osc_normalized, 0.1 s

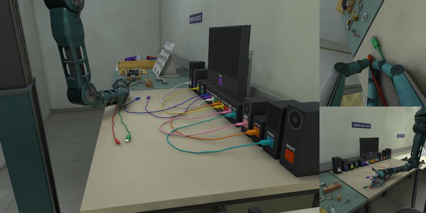R 339 412 867, 19 85 -49, -11 -47 -87, 3, tips 0 -15 153, 6 3 152, -6 3 152. Base. Camera 42 -922 1210, 36 88 -30, 92 -38 -3

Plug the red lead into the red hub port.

[0.000, 0.000, 0.000, 0.000, 0.000, 0.000, 0.98, 0.000, 0.008, 0.000, 0.006, 0.003, 0.002, 0.001, -0.008, -0.005, 0.000, 0.000, 0.000]
